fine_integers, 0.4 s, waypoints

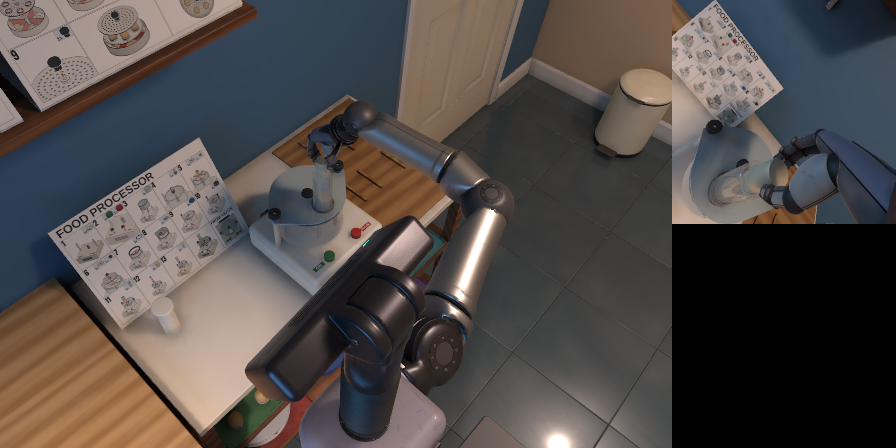R 538 -402 351, 0 -1 -100, 100 2 0, 26, tips 13 17 104, 20 57 105, 5 55 105, -8 36 47. Base. Camera -90 198 1257, 42 -43 -80, -71 -70 0
53758,-40192,35061,21977,22411,-78,2597,1278,1727,10429,1952,5658,10529,476,5511,10531,-828,3606,4675,0,0,0

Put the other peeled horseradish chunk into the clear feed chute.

53938,-40230,34053,21891,22338,-230,1103,1375,3107,10133,1860,4885,10337,465,4868,10314,-826,3610,4668,5,-1,-2
